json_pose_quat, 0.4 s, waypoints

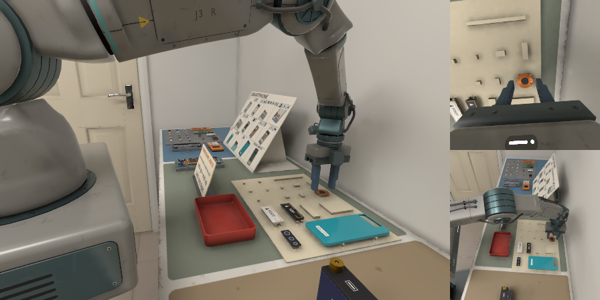R 703 49 34, -1 -1 -100, 97 -25 0, 46. Base. Camera 148 -350 323, 48 83 -29, 87 -49 1
{"arm": {"position": [0.703, 0.049, 0.034], "rotation": [0.000, 0.792, 0.610, -0.004], "gripper": 0.046}, "base": [0.000, 0.000, 0.000]}

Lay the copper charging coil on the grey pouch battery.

{"arm": {"position": [0.703, 0.049, 0.022], "rotation": [-0.002, 0.792, 0.611, 0.000]}}
